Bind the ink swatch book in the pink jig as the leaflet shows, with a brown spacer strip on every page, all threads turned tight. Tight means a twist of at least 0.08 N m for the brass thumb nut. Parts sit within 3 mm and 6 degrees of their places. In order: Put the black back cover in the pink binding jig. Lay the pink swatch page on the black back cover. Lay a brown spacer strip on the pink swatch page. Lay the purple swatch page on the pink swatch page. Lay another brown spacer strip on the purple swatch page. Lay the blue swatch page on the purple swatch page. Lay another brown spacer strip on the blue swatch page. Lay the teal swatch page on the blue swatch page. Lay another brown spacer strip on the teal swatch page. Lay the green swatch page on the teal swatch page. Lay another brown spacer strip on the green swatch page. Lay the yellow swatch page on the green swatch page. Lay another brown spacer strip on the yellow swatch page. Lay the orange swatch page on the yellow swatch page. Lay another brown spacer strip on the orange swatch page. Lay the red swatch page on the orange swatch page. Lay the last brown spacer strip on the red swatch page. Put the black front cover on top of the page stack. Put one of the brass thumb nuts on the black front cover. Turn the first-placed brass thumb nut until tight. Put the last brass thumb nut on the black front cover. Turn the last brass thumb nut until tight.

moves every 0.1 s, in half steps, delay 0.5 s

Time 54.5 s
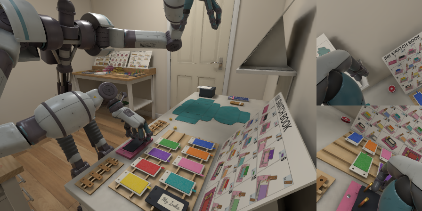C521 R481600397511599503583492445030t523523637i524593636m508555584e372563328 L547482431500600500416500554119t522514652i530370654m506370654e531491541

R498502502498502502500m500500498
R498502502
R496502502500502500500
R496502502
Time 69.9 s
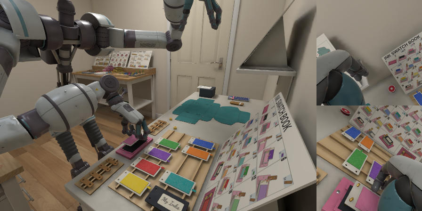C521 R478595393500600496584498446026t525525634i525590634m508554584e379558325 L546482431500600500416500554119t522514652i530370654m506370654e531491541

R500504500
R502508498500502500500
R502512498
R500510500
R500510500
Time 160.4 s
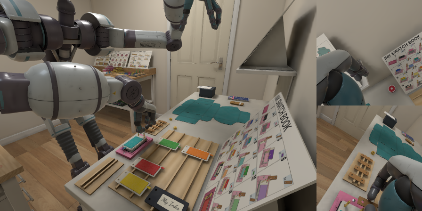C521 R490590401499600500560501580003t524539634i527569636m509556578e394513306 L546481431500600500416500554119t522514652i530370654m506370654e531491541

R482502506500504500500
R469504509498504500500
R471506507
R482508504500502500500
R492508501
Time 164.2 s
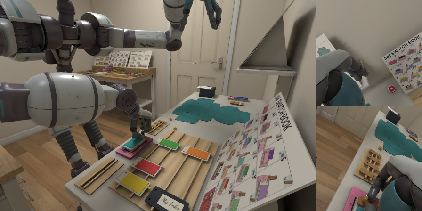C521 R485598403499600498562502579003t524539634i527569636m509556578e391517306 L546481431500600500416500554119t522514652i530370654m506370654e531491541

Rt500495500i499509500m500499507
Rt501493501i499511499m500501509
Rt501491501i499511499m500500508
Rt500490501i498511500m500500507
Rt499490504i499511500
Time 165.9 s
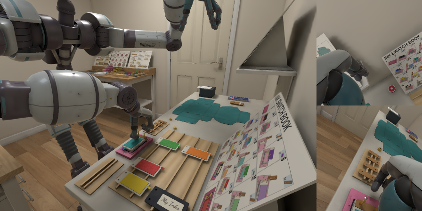C521 R485596403499600497562503579032t524523641i523595641m509555593e392516306 L546482431500600500416500554119t522514652i530370654m506370654e531491541

R568480475502494500500t502507496e541482508
R585492469502492500500t501504497e552488513
R589504467502492500500e552500519
R579514470500494500500e546510522
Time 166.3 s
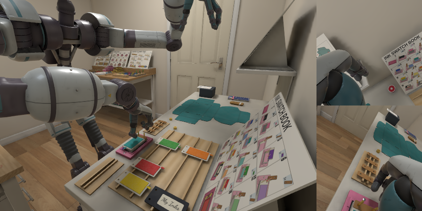C521 R485592403499600498562502579041t521513643i523595641m509555593e391514305 L546481431500600500416500554119t522514652i530370654m506370654e531491541

R560526476500494500500e536516521
R541536484e526522518
R523536492500496498500e513522511
R510532497e505518506
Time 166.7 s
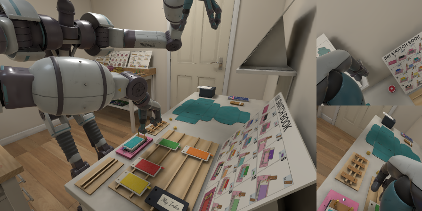C521 R497586398499600499558501581034t523520639i523595641m509555593e398511307 L546481431500600500416500554119t522514652i530370654m506370654e531491541

R502518500e500508502
hold
hold
R498502500
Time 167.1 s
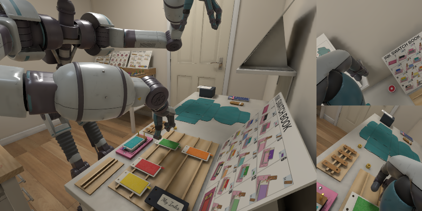C521 R511591393499600500555501584034t523521639i523595641m509555593e407514311 L546482431500600500416500554119t522514652i530370654m506370654e531491541

hold
hold
R500518500
R500536502
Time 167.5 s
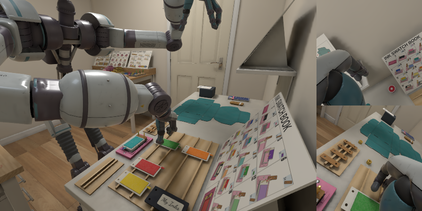C521 R512595392499600500554500584034t523521639i523595641m509555593e408516312 L547481431500600500416500554119t522514652i530370654m506370654e531491541

R500538502502500498500
R502524500
R500514500
R500510500
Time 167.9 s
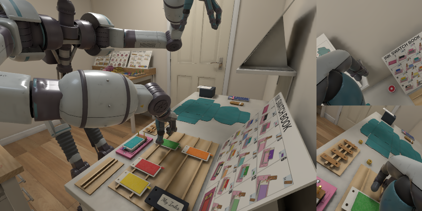C521 R512596392499600500554501584034t523521639i523595641m509555593e408516312 L546481431500600500416500554119t522514652i530370654m506370654e531491541

hold
hold
Ri500501499
hold
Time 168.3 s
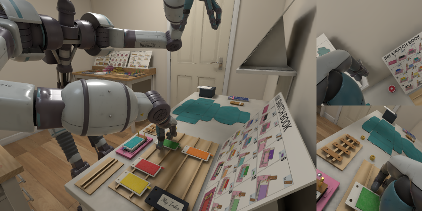C521 R512602392500600501554499584034t523521639i523595641m509555593e407520313 L547482431500600500416500554119t522514652i530370654m506370654e531491541

Rt500501497i500499497
Rt501505495i501495495
R500502502
Rt500502499i500499500
Rt499500502i500499501m500500499
Rt499501503i500497501m500500497
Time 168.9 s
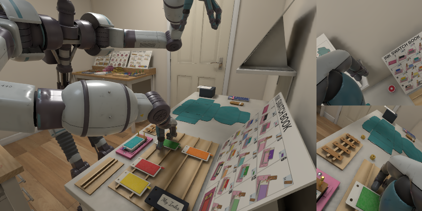C521 R512602392500600500554500584034t523521638i523596640m509555593e407521313 L546482431500600500416500554119t522514652i530370654m506370654e531491541

Rm500499496
Rt501502499i501497498m500500496
Rm500500496
R498502498i500498499m500500496
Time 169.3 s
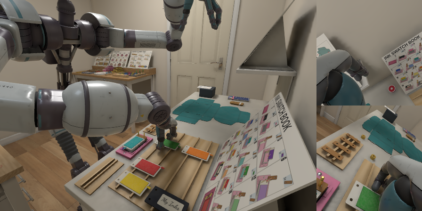C521 R512603393500600500554499584029t524525634i524593636m509555593e407521313 L547481431500600500416500554119t522514652i530370654m506370654e531491541

R498500498t500502499
R500498500t500503497i500497499
R500496500m500500499
hold
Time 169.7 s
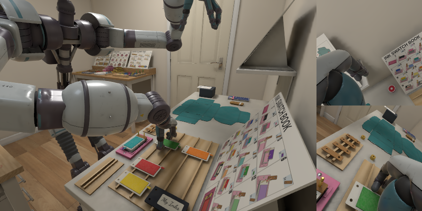C521 R512602393501600500554499584029t523524637i524592637m509554589e407521313 L546481431500600500416500554119t522514652i530370654m506370654e531491541

R500498500t501504499i501496499
R500498500
hold
R500498500
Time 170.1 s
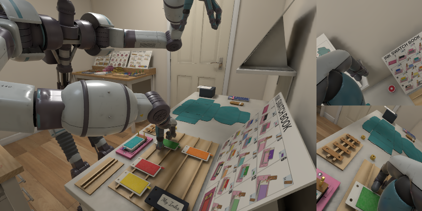C521 R512602392500600501554499584027t524525635i524591636m509554585e407521313 L546481431500600500416500554119t522514652i530370654m506370654e531491541

hold
hold
hold
R500494500
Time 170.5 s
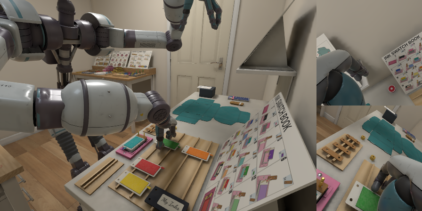C521 R512602392500600500554499584026t524526633i525591635m509554584e407520313 L546481431500600500416500554119t522514652i530370654m506370654e531491541

R500484500500504500500e502484496
R496468500498522500500
R490458499498542502500
R478454500498552500500
R468458497498556500500
R458468498498556500500
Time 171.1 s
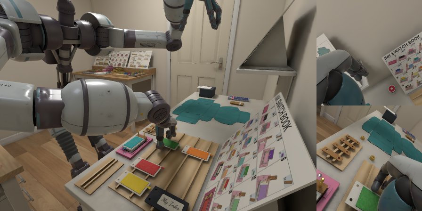C521 R512601392500600500554499584026t525526633i525591635m509554584e407520313 L546482431500600500416500554119t522514652i530370654m506370654e531491541

R452480499498556500500
R447488497498558500500
R445494497498558500500
R445498497498556500500e466536501
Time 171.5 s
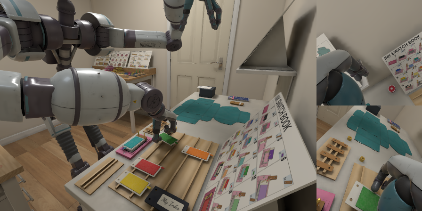C521 R510594392500600499573501568026t525526633i525591635m509554584e403514309 L547482431500600500416500554119t522514652i530370654m506370654e531491541

R445500497496556500500e478534506
R445502497496556500500e487536509
R447502497496558500500e493540515
R447504497496556502500e502542518
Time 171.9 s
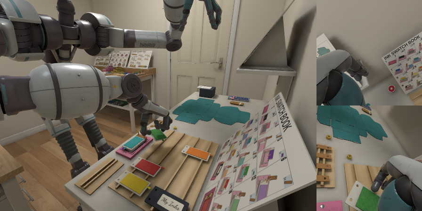C521 R500588392499600499594501533026t524526633i525591635m509554584e392517307 L546482431500600500416500554119t522514652i530370654m506370654e531491541

R448504499496554502500e508540519
R456510500496546502500e512538519
R470512499496534502500e514530517
R484512500496520504500
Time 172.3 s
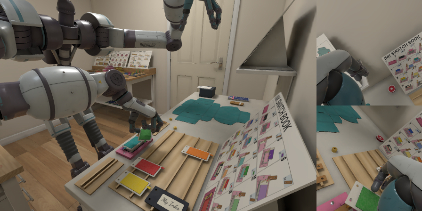C521 R489588391499600498600500492026t524526633i525591635m509554584e386525307 L546481431500600500416500554119t522514652i530370654m506370654e531491541

R492508501498510504500
R498504500498504502500
hold
hold
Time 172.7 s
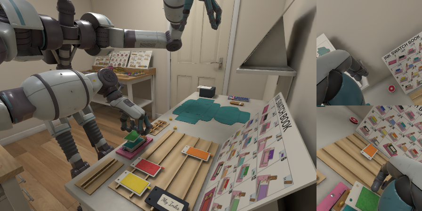C521 R479588390500600498589500455026t524526634i525591635m509554584e385533311 L546482431500600500416500554119t522514652i530370654m506370654e531491541

hold
R505504510
R510506517
R508508517500500498500
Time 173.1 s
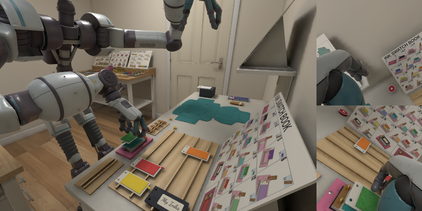C521 R476590390498600497584500446026t524526634i525591635m509554584e387536312 L547481431500600500416500554119t522514652i530370654m506370654e531491541

R505508510
R502510504
R502508500
R500510500
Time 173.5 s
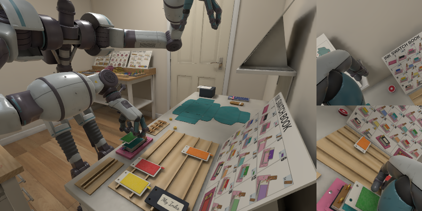C521 R477590391498600497584500446026t524526634i525591635m509554584e388536313 L546481431500600500416500554119t522514652i530370654m506370654e531491541

R500510500
hold
R500502500
hold
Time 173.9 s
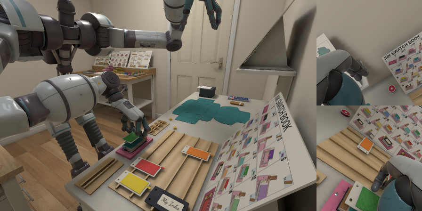C521 R478592393499600497584499446026t524526634i525591635m509554584e390539314 L547481431500600500416500554119t522514652i530370654m506370654e531491541

hold
R498502500
R500506500502500500500
R500510500
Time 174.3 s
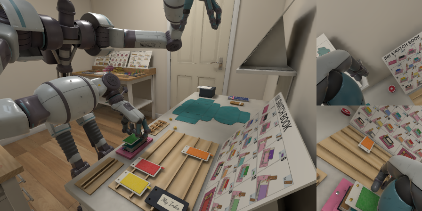C521 R478594393499600497584499446026t524526634i525591635m509554584e389539315 L546482431500600500416500554119t522514652i530370654m506370654e531491541

R500512500
R500510500
R500510500
R500510500e500498500
R500510500e500498500
R500508500
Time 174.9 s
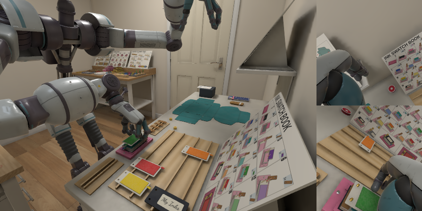C521 R478595393499600498584500446026t524526634i525591635m509554584e388540315 L546481431500600500416500554119t522514652i530370654m506370654e531491541

hold
hold
hold
Rt500502500i500498500
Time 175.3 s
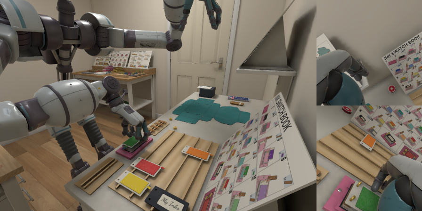C521 R478597393499600498584500446026t524526634i525591635m509554584e388540315 L546482431500600500416500554119t522514652i530370654m506370654e531491541

Rt501500500i500499500
Rt500499500i500501500
hold
Rt500498500i500502500
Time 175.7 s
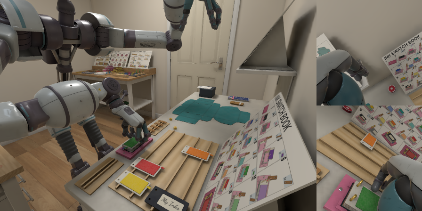C521 R478598393499600498584500446026t524526634i525591636m509554584e388541315 L546482431500600500416500554119t522514652i530370654m506370654e531491541

Rt500498500
Rt498495505i499504505m500500501
Rt498497505m500500504
Ri499502503m500500506
Rt499500501m500500506
R500498500m500500504
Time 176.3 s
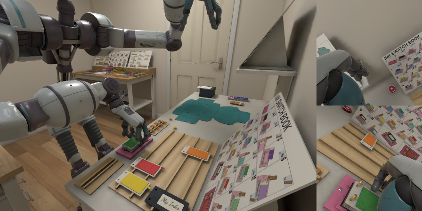C521 R478598393499600498584500446029t525524634i525592636m509554584e388541315 L546481431500600500416500554119t522514652i530370654m506370654e531491541

R500492500t501500500
R500484500m500500502
R500476498
R502468504500490500500
